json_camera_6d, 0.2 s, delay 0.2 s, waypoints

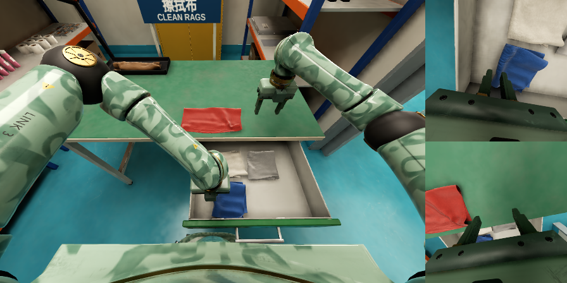R 210 -119 547, 0 56 83, 100 0 1, 69. L -3 179 498, 3 56 83, 100 -3 -2, 19. Base. Head 0 56. Camera 1262, 0 -56 -83
{"right": {"position": [0.210, -0.119, 0.547], "rotation": [-0.007, -0.828, 0.560, 1.000, -0.003, 0.007], "gripper": 0.069}, "left": {"position": [-0.003, 0.179, 0.498], "rotation": [-0.010, -0.829, 0.560, 0.999, -0.027, -0.023], "gripper": 0.019}, "base": [0.000, 0.000, 0.000], "head": [0.000, 0.979]}

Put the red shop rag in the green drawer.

{"right": {"position": [0.211, -0.118, 0.547], "rotation": [-0.007, -0.828, 0.560, 1.000, -0.003, 0.007], "gripper": 0.069}, "left": {"position": [-0.002, 0.175, 0.492], "rotation": [-0.009, -0.827, 0.562, 0.999, -0.030, -0.029], "gripper": 0.019}, "base": [0.000, 0.000, 0.001], "head": [0.011, 0.978]}
